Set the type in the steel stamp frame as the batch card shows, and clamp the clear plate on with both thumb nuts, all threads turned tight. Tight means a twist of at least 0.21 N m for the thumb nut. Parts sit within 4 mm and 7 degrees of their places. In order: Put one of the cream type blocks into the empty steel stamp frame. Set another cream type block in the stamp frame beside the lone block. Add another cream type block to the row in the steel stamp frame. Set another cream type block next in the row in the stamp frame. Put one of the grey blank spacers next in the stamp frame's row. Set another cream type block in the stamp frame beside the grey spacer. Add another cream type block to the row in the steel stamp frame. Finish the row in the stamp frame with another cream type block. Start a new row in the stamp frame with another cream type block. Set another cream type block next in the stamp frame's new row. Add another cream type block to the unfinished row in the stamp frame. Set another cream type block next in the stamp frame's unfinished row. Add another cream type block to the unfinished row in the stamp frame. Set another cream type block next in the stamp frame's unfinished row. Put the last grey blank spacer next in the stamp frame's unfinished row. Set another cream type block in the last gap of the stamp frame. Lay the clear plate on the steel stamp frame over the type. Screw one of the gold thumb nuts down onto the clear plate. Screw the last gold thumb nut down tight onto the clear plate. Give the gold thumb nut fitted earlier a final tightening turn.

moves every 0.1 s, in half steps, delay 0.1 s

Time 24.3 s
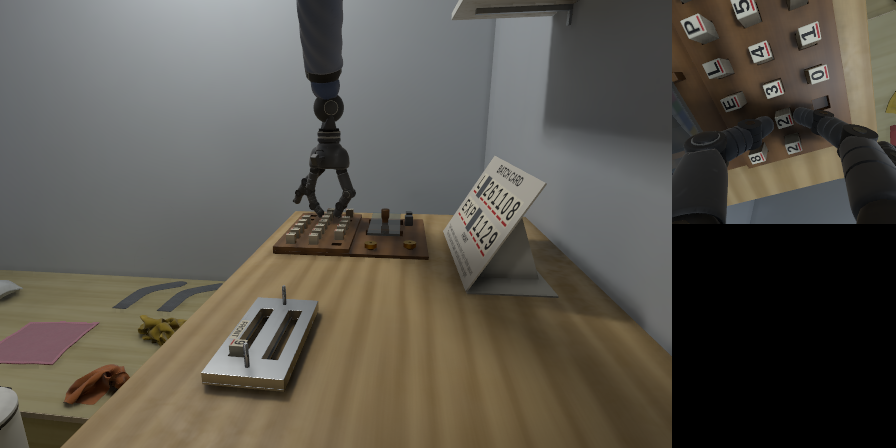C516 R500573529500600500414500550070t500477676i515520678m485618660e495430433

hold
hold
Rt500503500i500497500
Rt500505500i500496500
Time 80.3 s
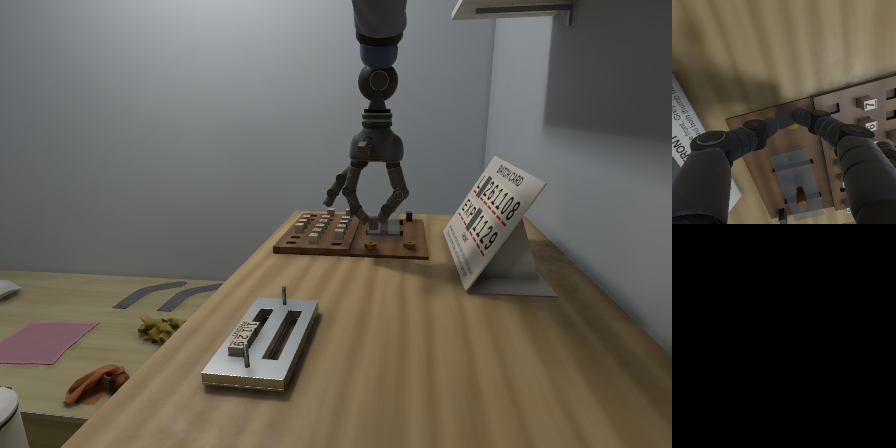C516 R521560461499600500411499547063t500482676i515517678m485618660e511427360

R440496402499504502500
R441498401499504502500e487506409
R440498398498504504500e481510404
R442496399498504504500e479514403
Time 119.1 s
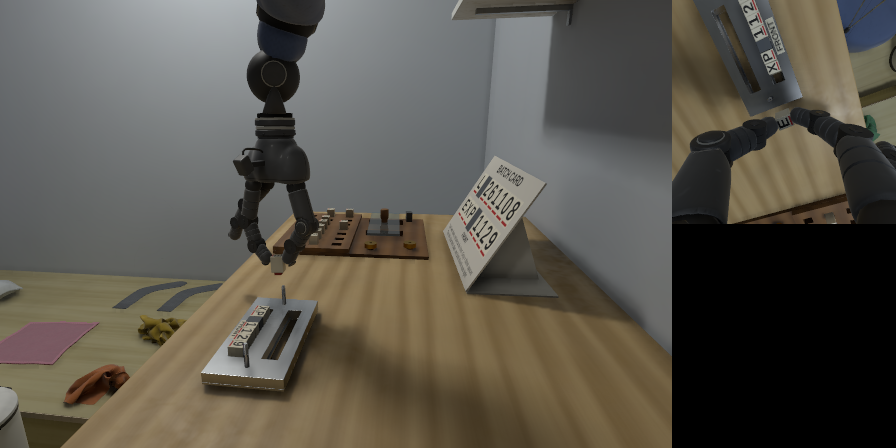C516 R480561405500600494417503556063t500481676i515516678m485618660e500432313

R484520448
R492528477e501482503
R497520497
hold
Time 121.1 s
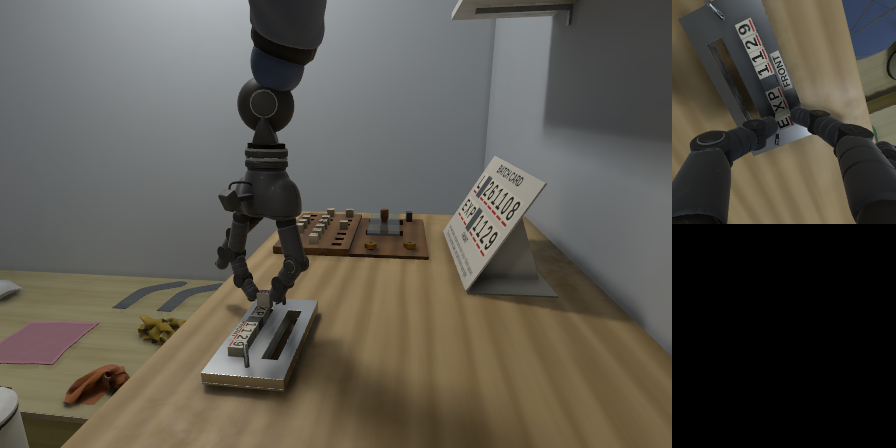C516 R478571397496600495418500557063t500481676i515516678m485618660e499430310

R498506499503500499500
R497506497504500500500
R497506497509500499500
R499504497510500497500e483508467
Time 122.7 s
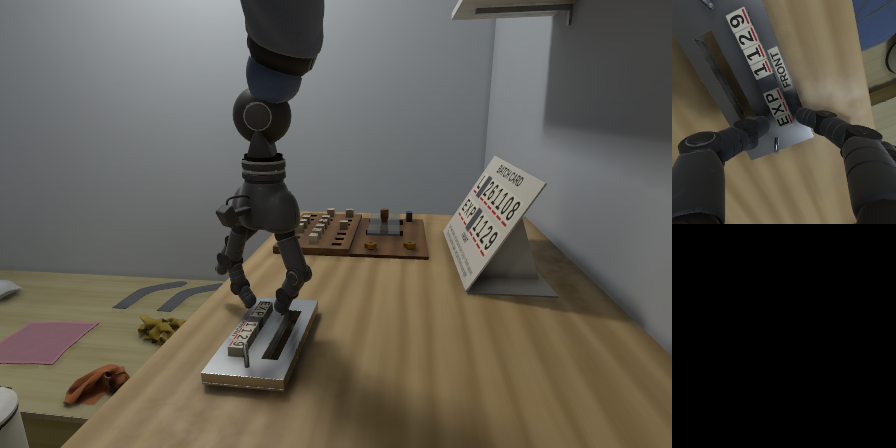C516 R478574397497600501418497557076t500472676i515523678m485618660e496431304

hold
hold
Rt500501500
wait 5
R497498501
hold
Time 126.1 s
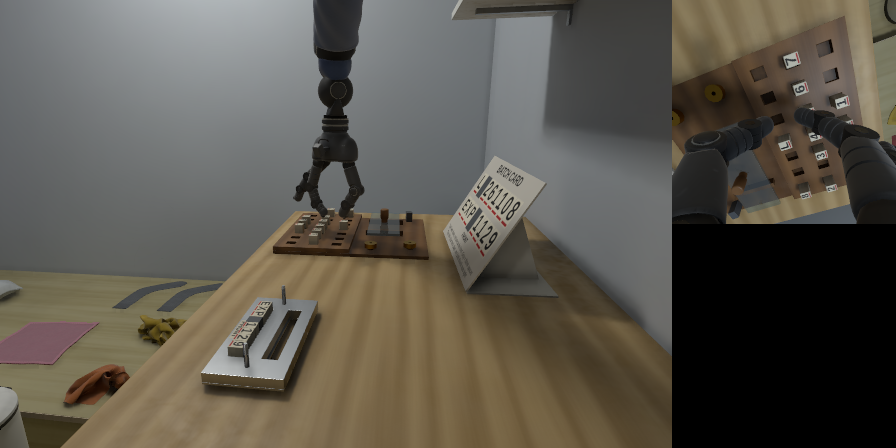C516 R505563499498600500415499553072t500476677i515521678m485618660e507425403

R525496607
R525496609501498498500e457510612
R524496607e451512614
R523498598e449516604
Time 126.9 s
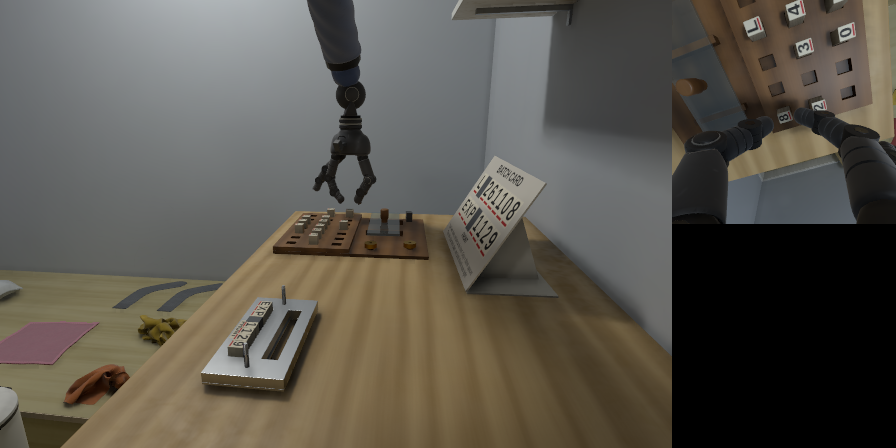C516 R514566536500600499414500551072t500476677i515521678m485618660e492430440

R499502502
hold
hold
hold
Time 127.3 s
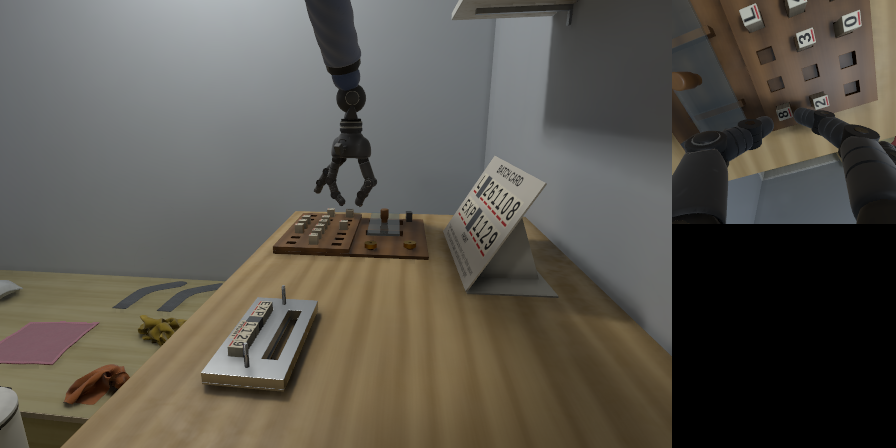C516 R514567537500600500414500551072t500476677i515521678m485618660e491430440

hold
R497496497
R498494495
hold
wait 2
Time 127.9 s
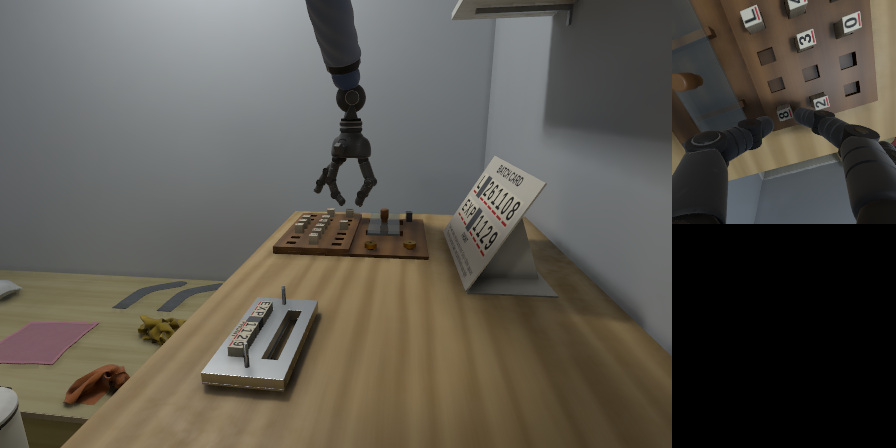C516 R514567536500600500414500551072t500476677i515521678m485618660e492430440

R496506498
R496516498
R496520498
R496518498
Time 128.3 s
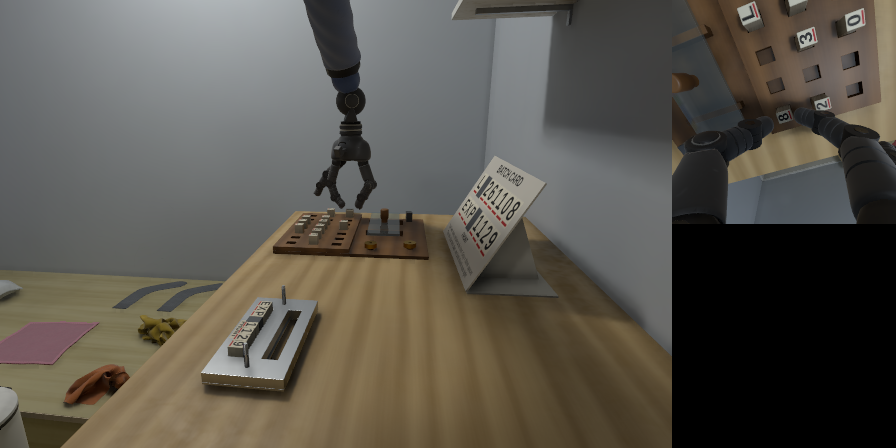C516 R514570536500600500414500551072t500476677i515521678m485618660e491432441

R497514497
R499508497
hold
hold
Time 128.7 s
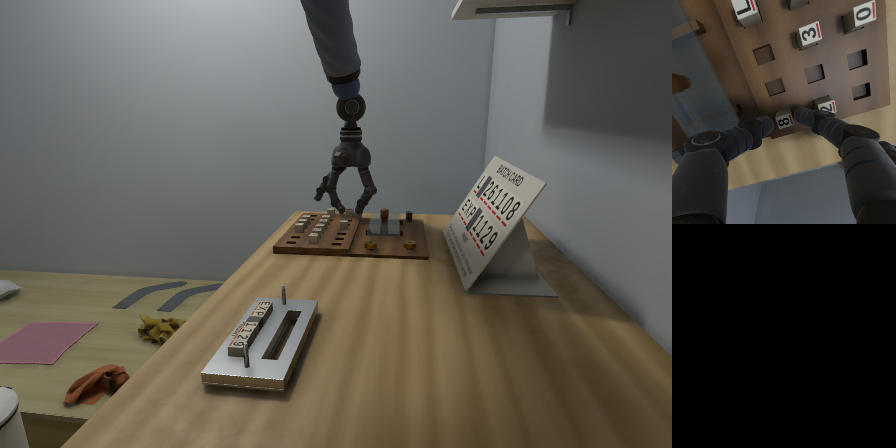C516 R514573536500600500414500551072t500476677i515521678m485618660e491434441

hold
R496496498t500506500i500495501
hold
Ri500496500
hold
Rt500503500i500497499
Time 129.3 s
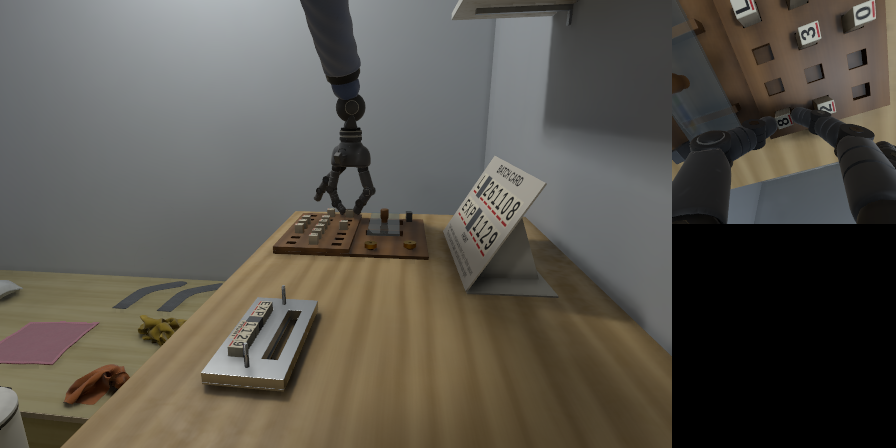C516 R514573536500600500414500551065t500480677i515518679m485618660e491434441

Rt500504499i500496499
Rt500505499i500495498
Rt500506498i500494498
Ri500493497
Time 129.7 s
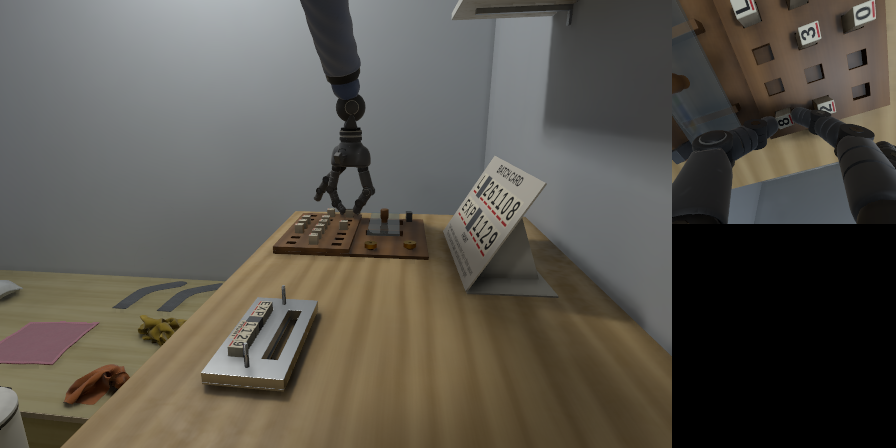C516 R514573536500600500414500551064t500482677i515518678m485618660e491434441

Ri500492497
hold
hold
R497476497
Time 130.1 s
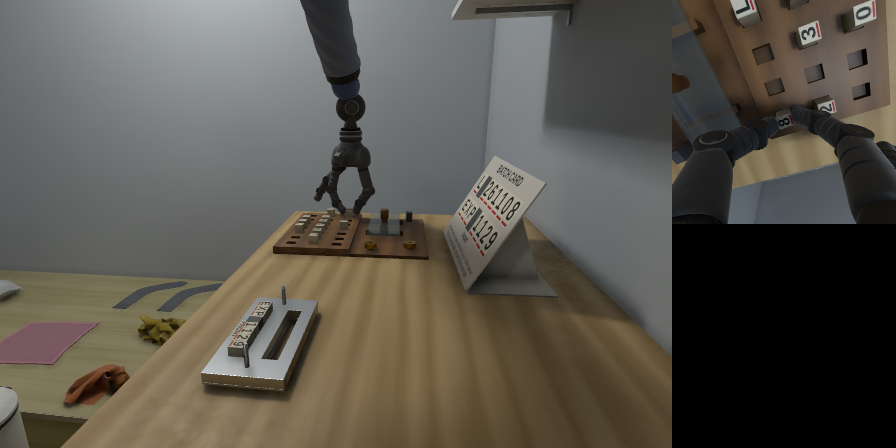C516 R514573536500600500414500551063t500482677i515518678m485618660e491434441

R498456495
R494440478
R489440452e527466459
R486456423
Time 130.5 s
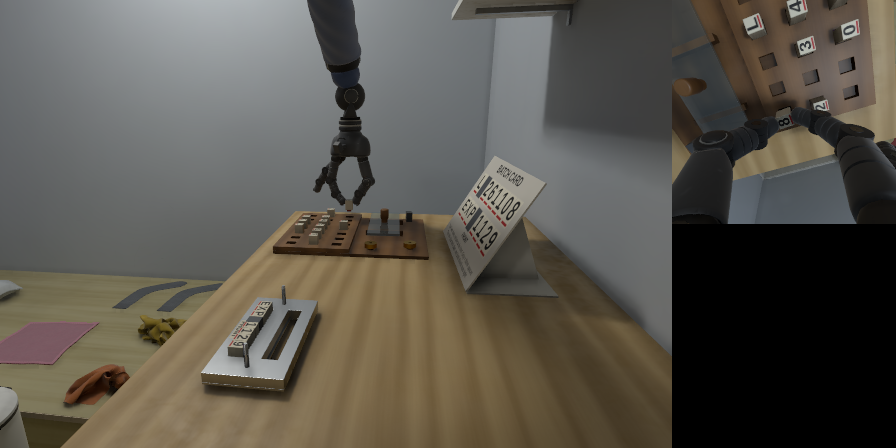C516 R513563532501600500414500551063t500482677i515518678m485618660e495427434

R480478399499502502500
R479494386
R479496386e537498403
R479498386e532496405
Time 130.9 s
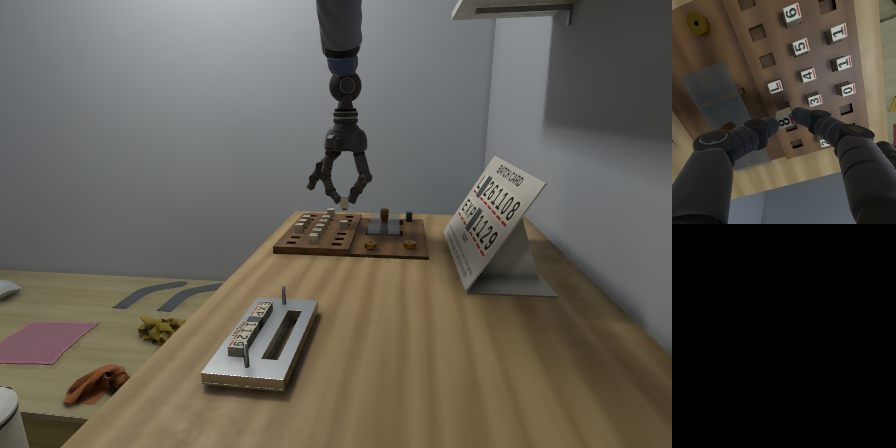C516 R510560510500600501414500552063t500482677i515518678m485618660e505424411

R477498387e527502403
R478498385499502502500e525506400
R479496388
R479496386
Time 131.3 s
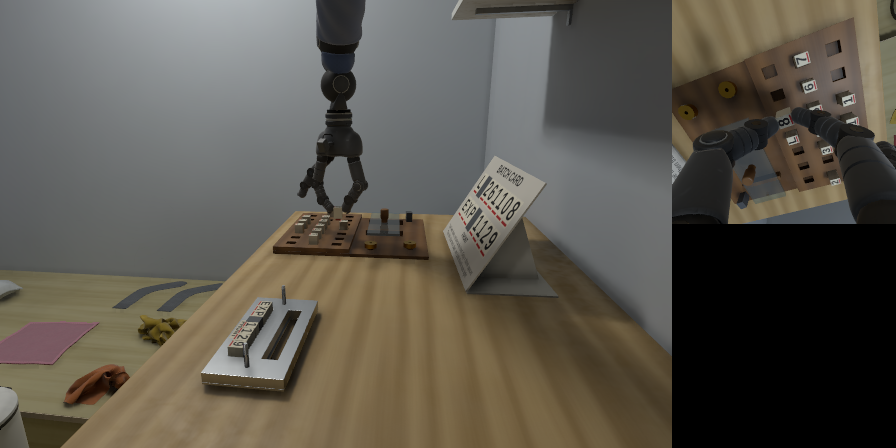C516 R505560486500600501415500552063t500482677i515518678m485618660e510424388

R479498386497502501500
R479498388
R479498388
R479496386
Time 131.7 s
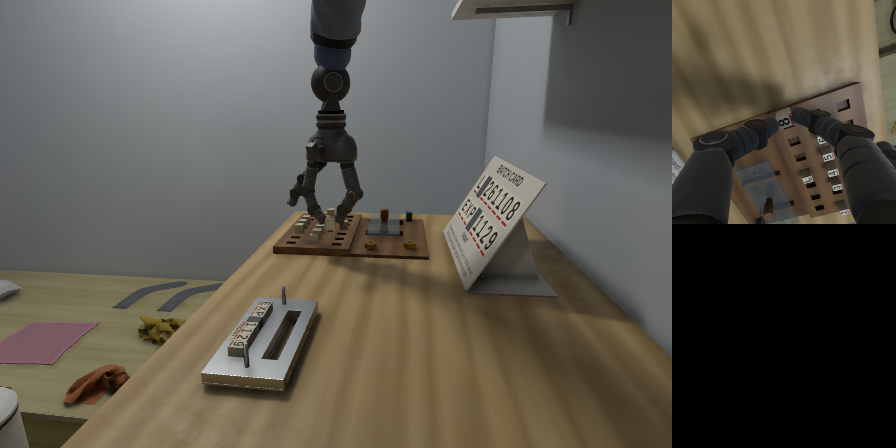C516 R501560463500600500415500553063t500482677i515518678m485618660e511426365

R479496386500502500500
R479496388e487514389
R479498388e481516387
R479498388499502502500e476520384
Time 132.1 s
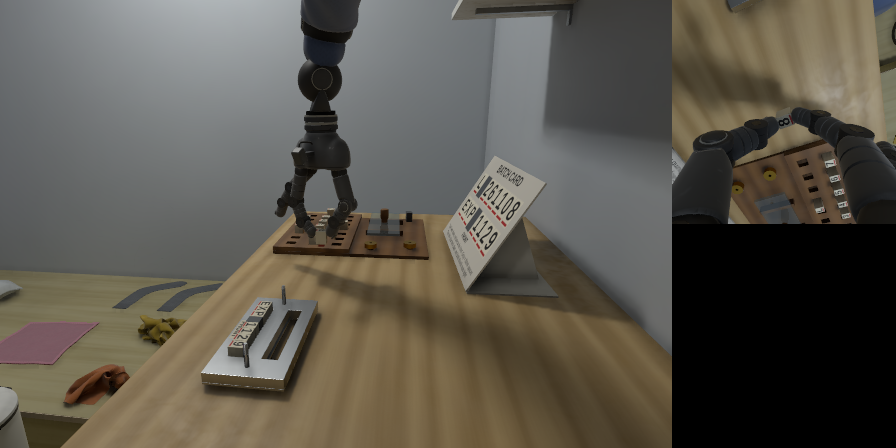C516 R497560439501600501416500554063t500482677i515518678m485618660e509429340

R479496388e471518387
R477498387
R479498388
R479496388e454508391
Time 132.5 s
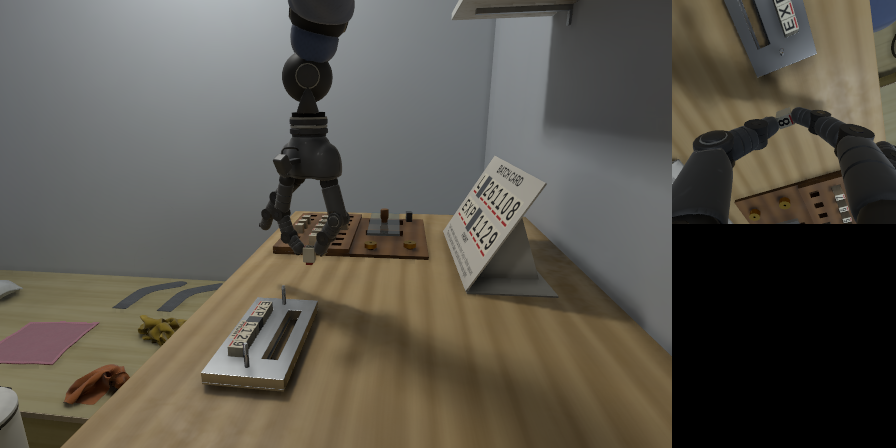C516 R493560415500600501416500554063t500482677i515518678m485618660e501431316

R479498388498502499500e449506386
R479498388e442506388
R479498388e437500390
R479496388499502502500e430496392
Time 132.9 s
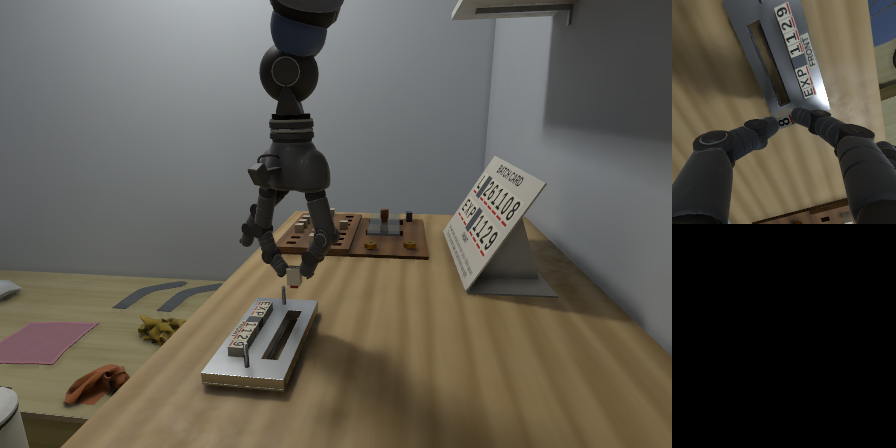C516 R489560391500600500417500555063t500482677i515518678m485618660e489433291

R480498390e427490397
R482504400e430492411
R484510416e441496433
R491520449e465502460
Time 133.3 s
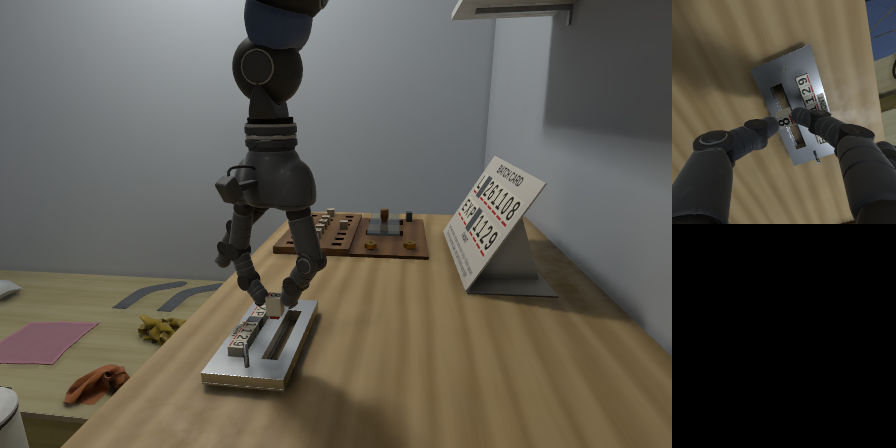C516 R485561370500600500417500556063t500482677i515518678m485618660e474431272

R496526479
R498518499
hold
hold
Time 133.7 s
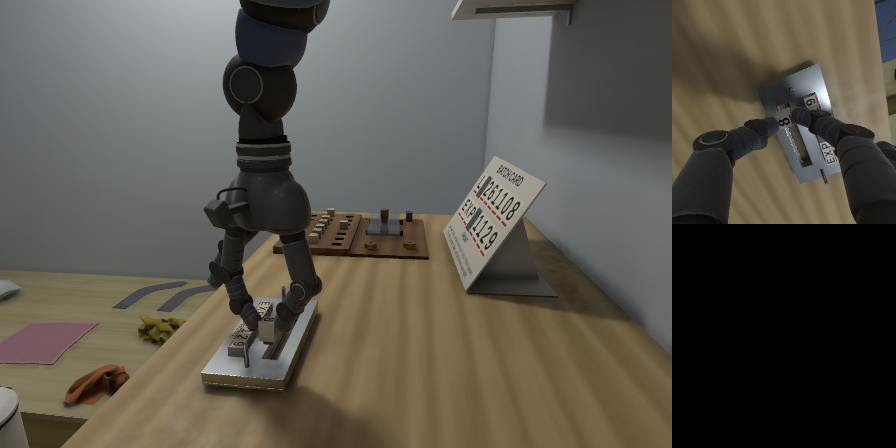C516 R485566367499600500417500556063t500482677i515518678m485618660e472431271

hold
hold
hold
R499498502
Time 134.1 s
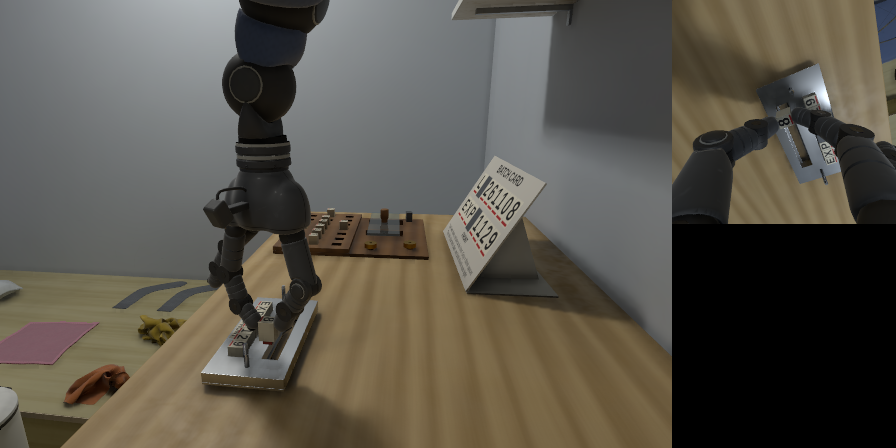C516 R484565367500600500417500556063t500482677i515518678m485618660e472431271

R500500504
hold
R498498504
hold
hold
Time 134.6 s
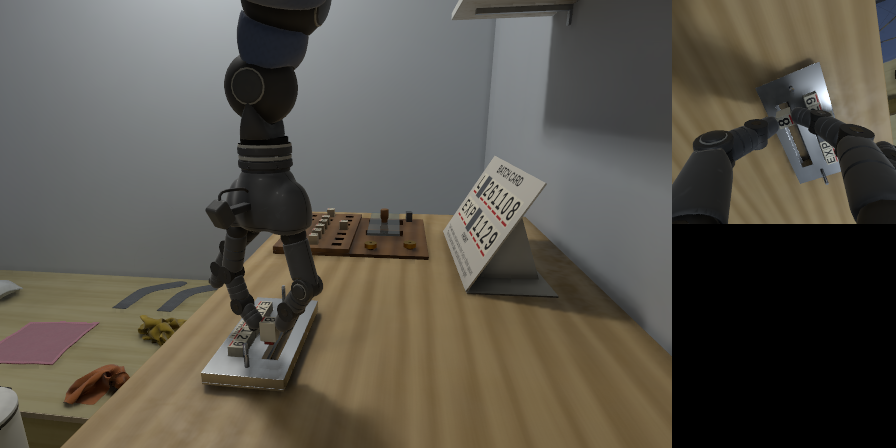C516 R485566368500600500417500556063t500482677i515518678m485618660e473431271

R497500501
R500504500501502498500
R500508500
R500508500
R497508501
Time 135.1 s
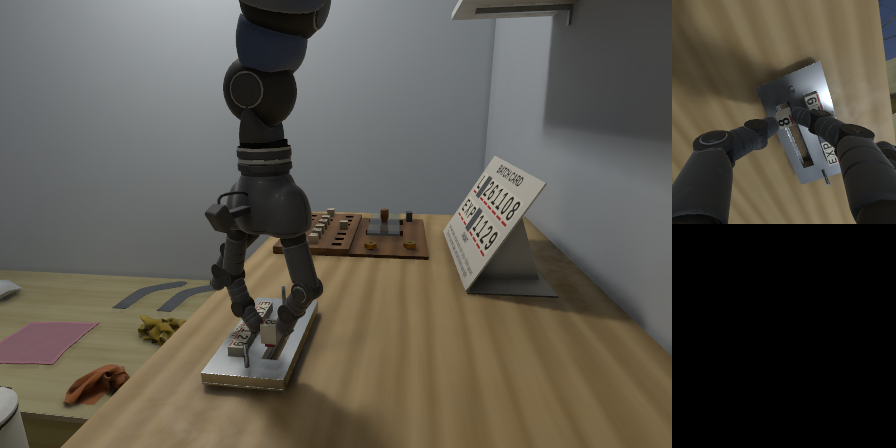C516 R485567368500600500418500557063t500482677i515518678m485618660e473432271

R497510501
R497510501
R499508502e501512503
R497508501
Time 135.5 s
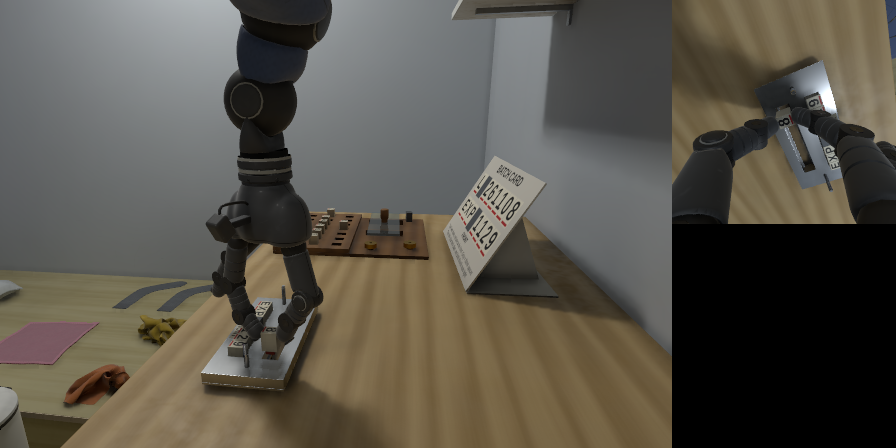C516 R485570368500600500418500557063t500482677i515518678m485618660e473433272

R497508501
R497508501
R499508502
R499506502
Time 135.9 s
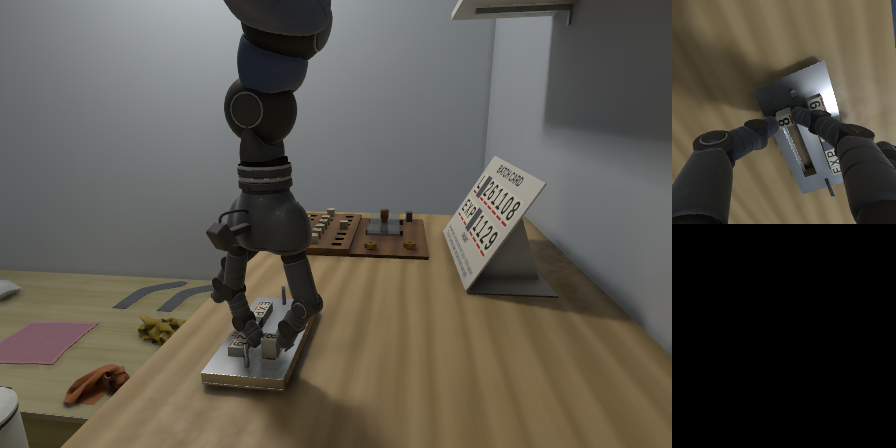C516 R485572367500600500418500557063t500482677i515518678m485618660e474434272

R497506501
R498504499
hold
hold
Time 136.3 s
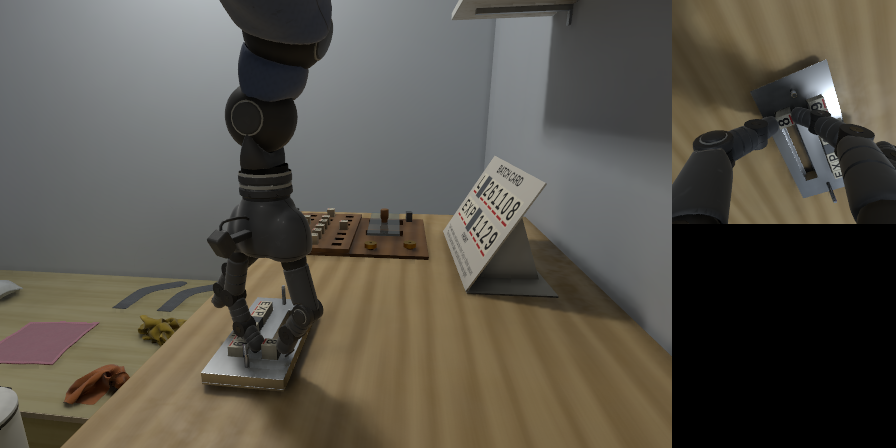C516 R485573367500600500418500557063t500482677i515518678m485618660e474434273

hold
Rt500490500i500503500
Rt500491499i500505500
Rt500492498i500507500
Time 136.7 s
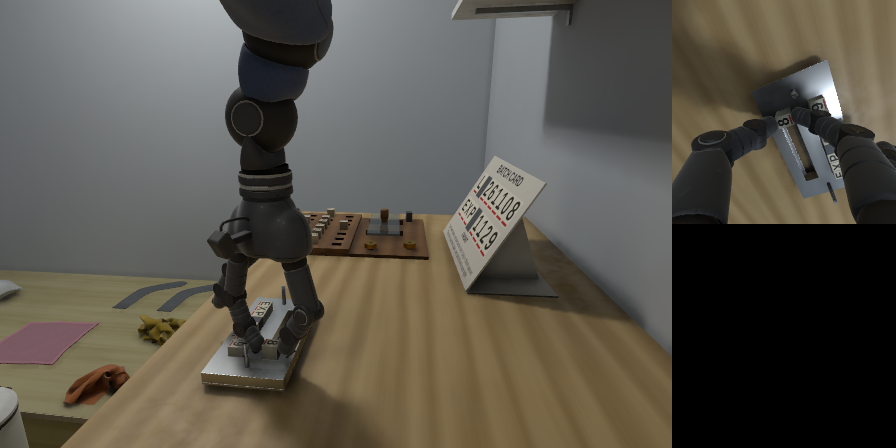C516 R485573367500600500418500557070t500477677i515519678m485618660e474434273

Rt500496500i500504500
Rt500500501i500499500
Rt500502501i500497500
hold
Rt500502500i500499500
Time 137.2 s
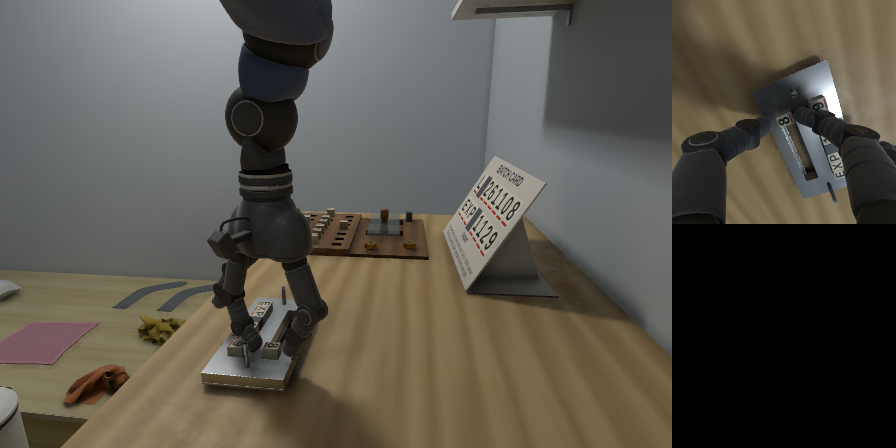C516 R485573367500600500418500557072t500475677i515520678m485618660e474434273

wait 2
R498472504e496498498
R497450512e498490499
R497448544e525492529
R497460583500498500500e555500566
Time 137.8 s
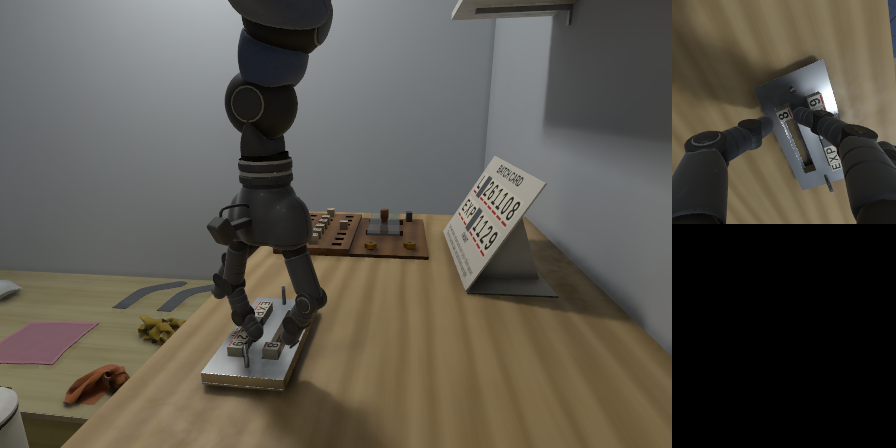C516 R485567369500600500418500557071t500476677i515520678m485618660e475432274

R499478608e574508595
R500492617498498499500e580510610
R498498616e577508618
R497496613e569502617
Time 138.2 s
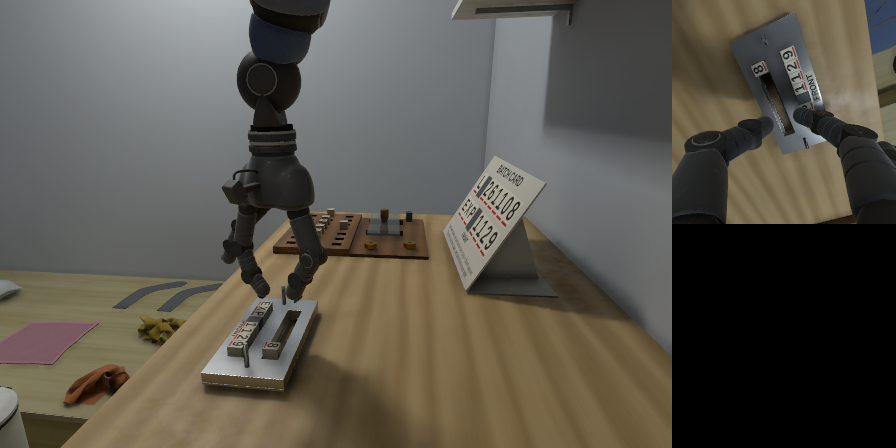C516 R485563391501600500417501556071t500476677i515520678m485618660e491434295

R496496611500498500500e561498620
R496498611e556492622
R498496611e548488625
R497496613502498501500e541486622
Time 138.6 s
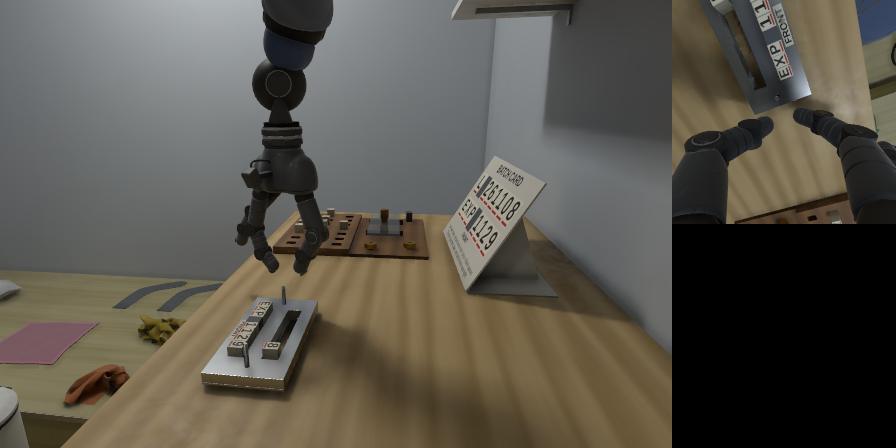C516 R485563415501600500416501555071t500476677i515520678m485618660e504432322

R496498611e534486619
R497496609
R497496609
R497496609500498500500
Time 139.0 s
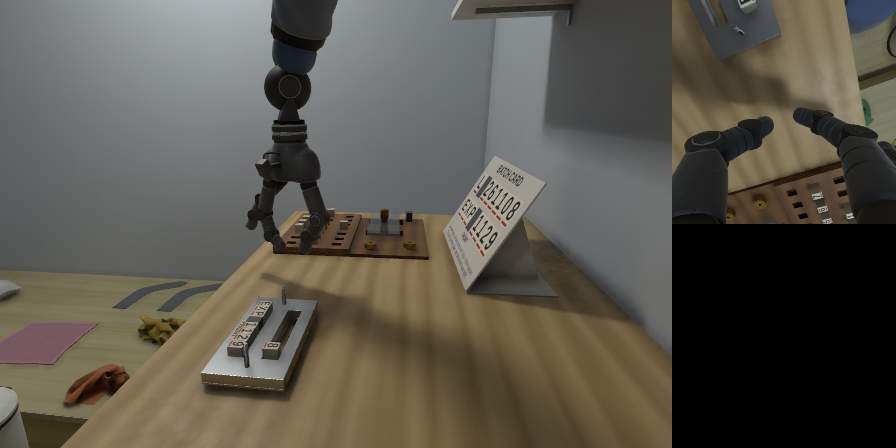C516 R485563439500600500416500554071t500476677i515520678m485618660e510429349

R497496609
R498496611e506484619
R499496610503498499500e499484614
R499494610e493486612
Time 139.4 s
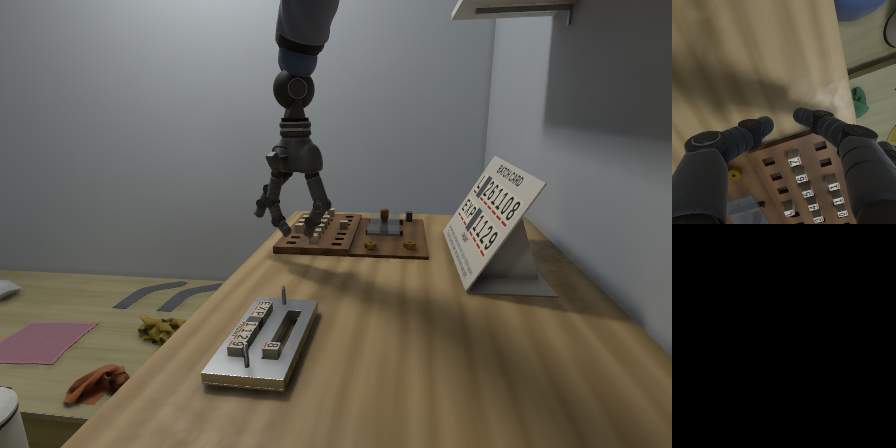C516 R485564463500600499415500553071t500476677i515520678m485618660e511425375

R497496609e491492608
R496496611
R497496609500498500500
R499496610
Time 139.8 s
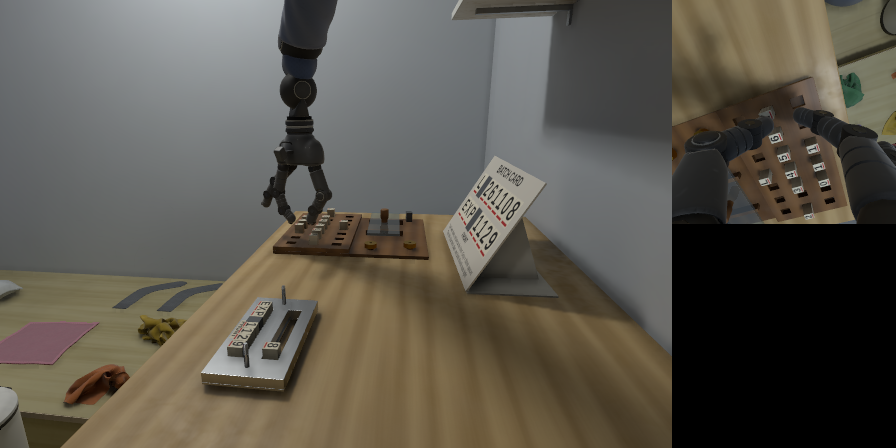C516 R485564486500600500415500553071t500476677i515520678m485618660e508424398

R498496611
R496498606
R497496598503498499500
R497502583
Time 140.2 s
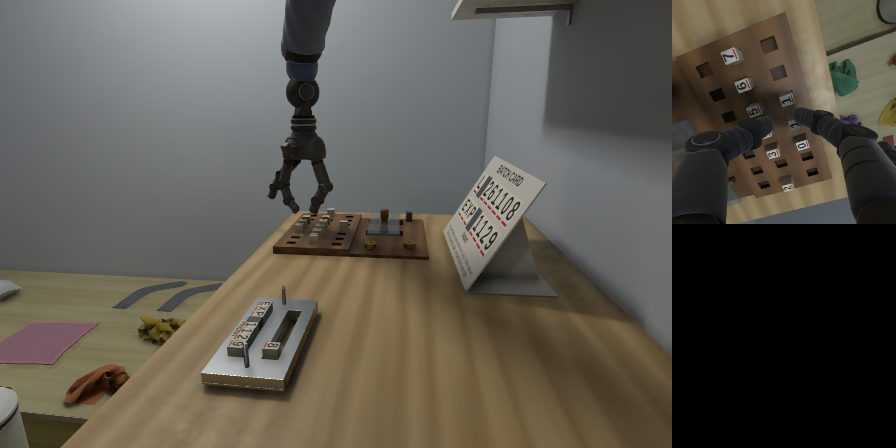C516 R485564510500600499415500552071t500476677i515520678m485618660e502425418

R498510558
R497516533
R497512512
hold
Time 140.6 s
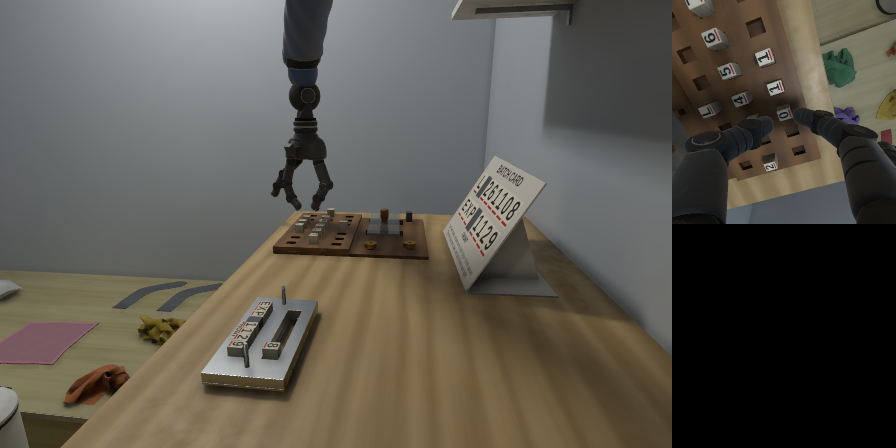C516 R485567521500600499414500551071t500476677i515520678m485618660e499427427

hold
R499494497
hold
hold
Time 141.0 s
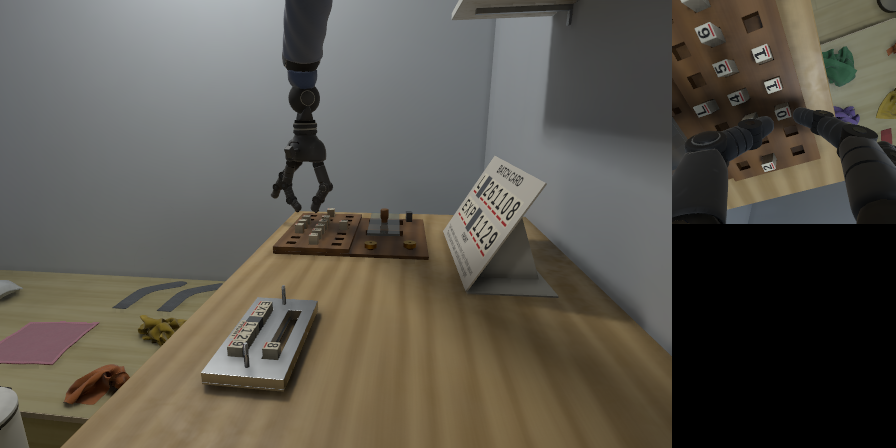C516 R485567521500600500414500551071t500476677i515520678m485618660e499427426

R497496497
R498496495
hold
hold
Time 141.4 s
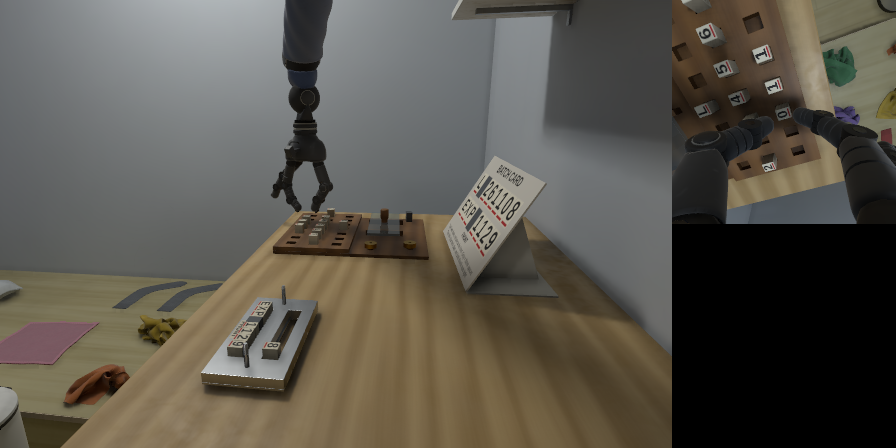C516 R485567521500600500414500551071t500476677i515520678m485618660e499427426

hold
R497506497
R498518495500498500500
R499522497
R498518499
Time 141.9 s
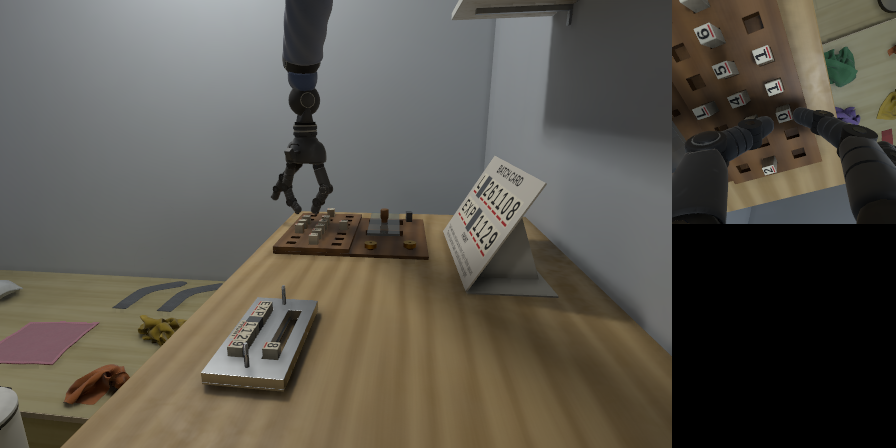C516 R485569520500600500414500551071t500476677i515520678m485618660e499429427

R496512498
R497508497
hold
hold
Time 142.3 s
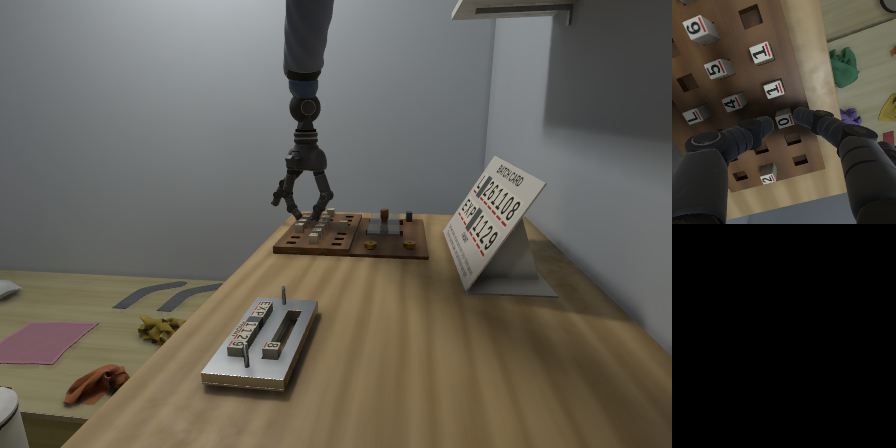C516 R485573520500600500414500551071t500476677i515520678m485618660e498430427

hold
Rt500506500i500496500
hold
hold
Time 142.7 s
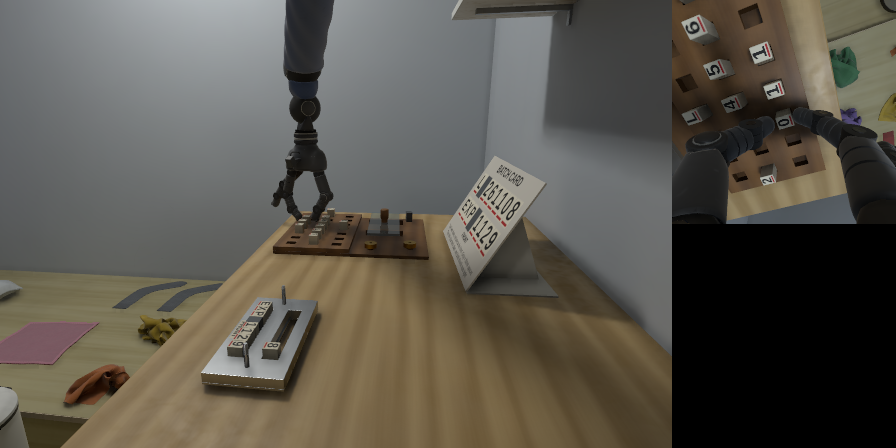C516 R485573520500600500414500550066t500480677i515518678m485618660e498430427

Rt500503500
Rt500503500i500497500
Rt500504499i500496499
Rt500505499i500495499
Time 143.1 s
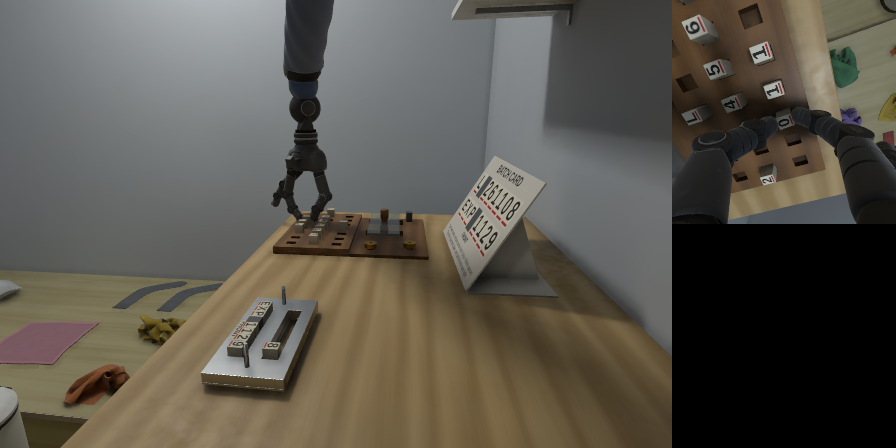C516 R485572520500600500414500550064t500481677i515518679m485618660e498430427

Rt500505498i500494498
Rt500505498i500492497
hold
hold
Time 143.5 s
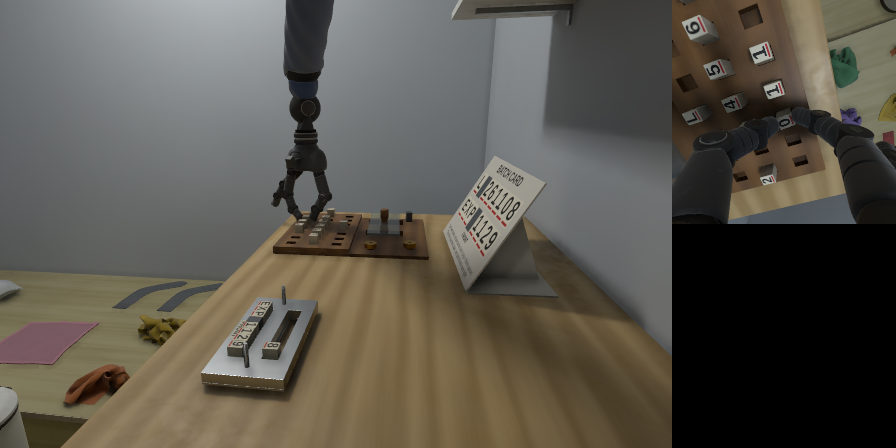C516 R485573520500600500414500551063t500482677i515518679m485618660e498430427

R498478499
R497458497
R496440477
R498438452
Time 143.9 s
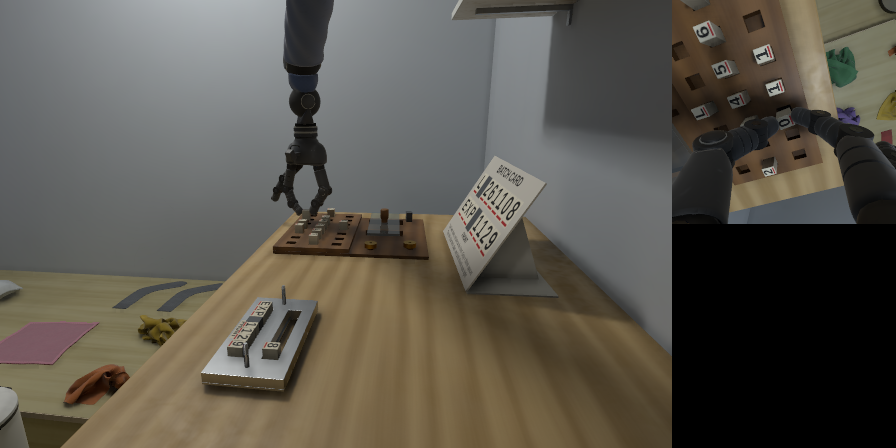C516 R485566519500600500414500550063t500482677i515517678m485618660e500427423

R499456422500502500500
R499480396e533494414
R499496385e529498406
R497496384e528502404
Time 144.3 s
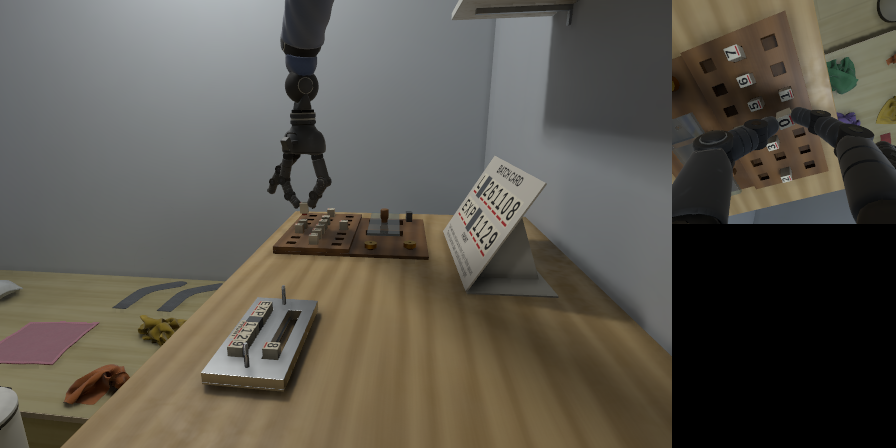C516 R485560499500600501414500551063t500482677i515517678m485618660e507424404

R497498384497502501500e522506403
R498498383e520506398
R499496385500502500500
R499498385500502500500
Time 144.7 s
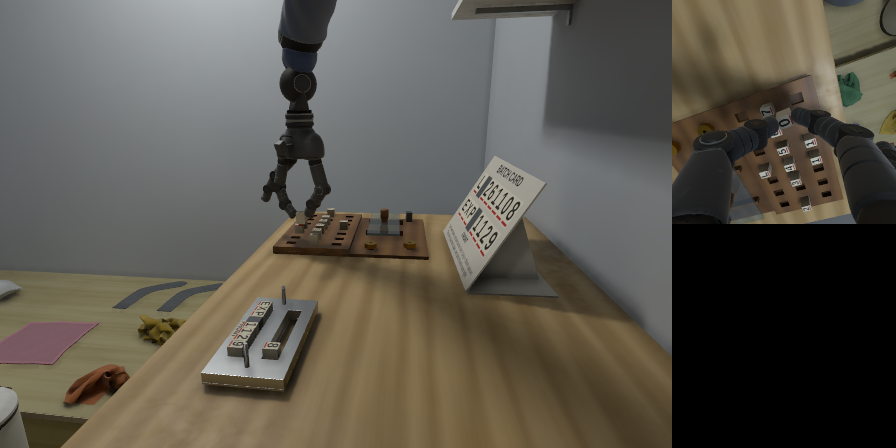C516 R485560475500600501415500552063t500482677i515517678m485618660e511425381

R500498383
R497498384497502501500
R498496387
R499496385
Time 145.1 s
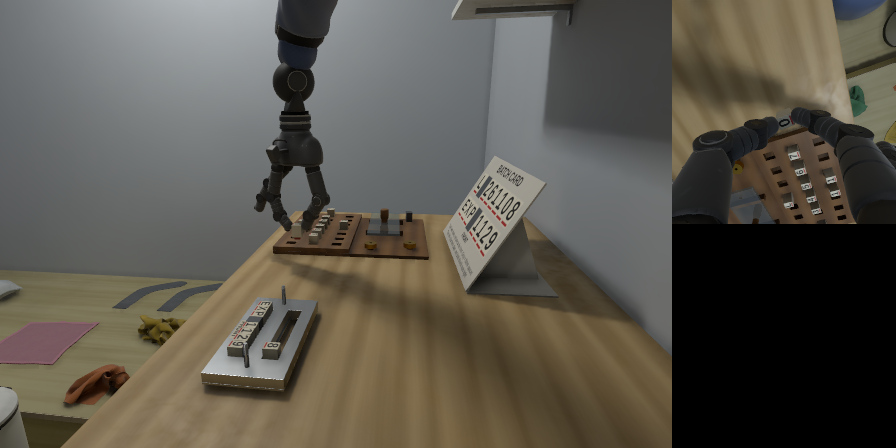C516 R485560451500600500415500553063t500482677i515517678m485618660e511428356

R498498383500502500500
R497498384e477510376
R499498385e470514378
R498498387e465510378
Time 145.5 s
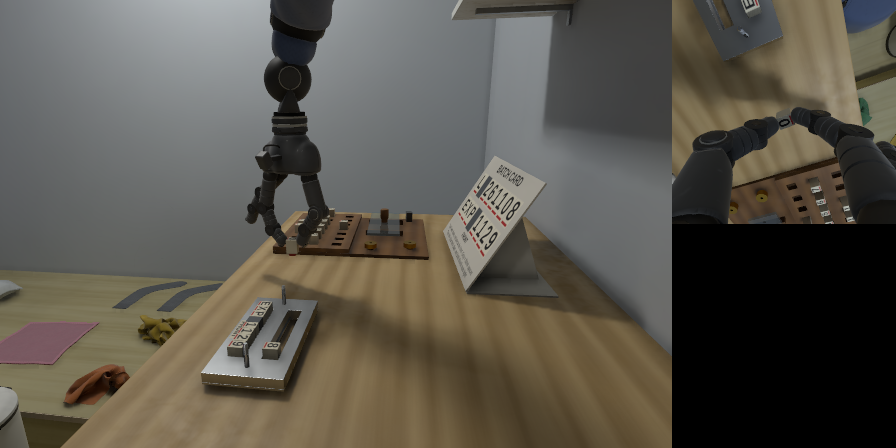C516 R485560427500600501416500554063t500482677i515517678m485618660e506430330

R498498387498502499500e460508380
R497498384e453506377
R499496385500502500500e442506377
R499496385e436502381
